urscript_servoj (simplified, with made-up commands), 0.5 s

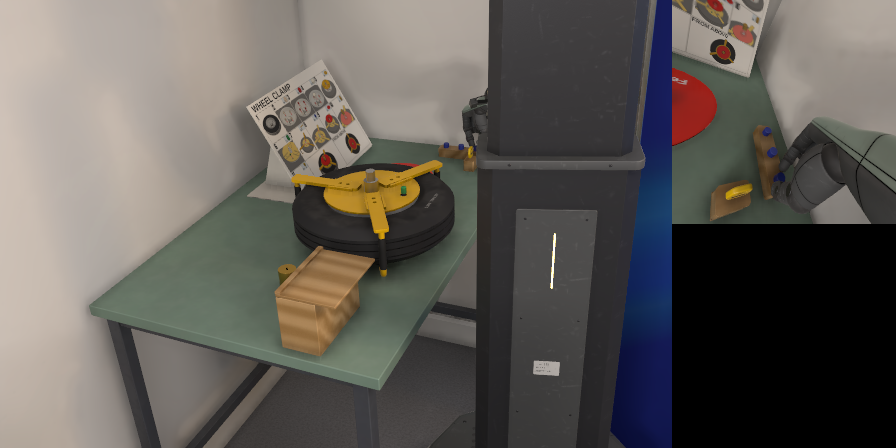R joints -8 27 56 19 -50 -33, 720 160 785, 0 0 -100, 84 55 0, 7, tips 19 38 148, 21 76 150, 8 54 78, -13 50 69. Torso joints 723. Base. Camera -1329 93 1647, 86 21 -47, 19 -98 -8
servoj([-0.1386, 0.4760, 0.9701, 0.3397, -0.8766, -0.5814])
rq_move(239)
set_thumb([0.019, 0.038, 0.148])
set_index([0.021, 0.076, 0.150])
set_middle([0.008, 0.054, 0.078])
set_ring([-0.013, 0.050, 0.069])
set_torso([0.723])
set_base([0.000, 0.000, 0.0000])

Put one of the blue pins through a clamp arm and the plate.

servoj([-0.1370, 0.4803, 0.9569, 0.3426, -0.8697, -0.5867])
rq_move(250)
set_thumb([0.019, 0.039, 0.149])
set_index([0.022, 0.068, 0.151])
set_middle([0.008, 0.053, 0.090])
set_ring([-0.013, 0.049, 0.079])
